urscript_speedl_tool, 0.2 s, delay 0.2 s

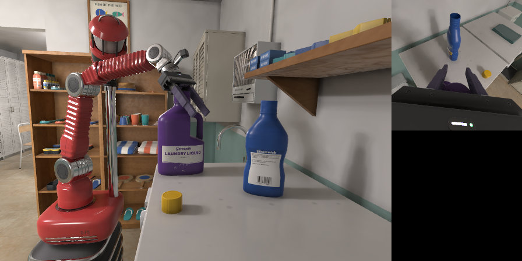R 12 39 697, 55 70 -46, -64 0 -77, 57. Camera 1360, 0 14 99, 100 -3 0

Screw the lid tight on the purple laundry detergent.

speedl(in_tool([-0.001, 0.014, -0.002, -0.16, 0.01, 0.15]), a=5)
rq_move(161)
